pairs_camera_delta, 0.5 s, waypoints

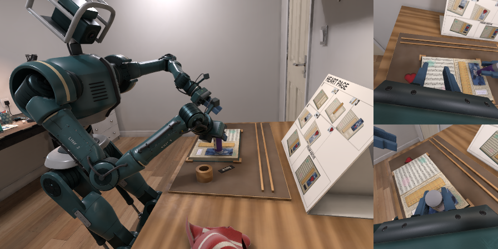R 123 47 820, 52 35 78, 80 11 -59, 29. L 138 -65 989, 76 65 -11, -41 34 -85, 38. Base. Camera 399, -11 -94 -32

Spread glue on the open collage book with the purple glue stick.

R: position x=+6 y=+1 z=+5 rotation rx=-0.3 ry=+0.1 rz=+0.2 grip=-10 | L: position x=+0 y=+0 z=+0 | base forward=+0 left=+0 turn_left=+0.0
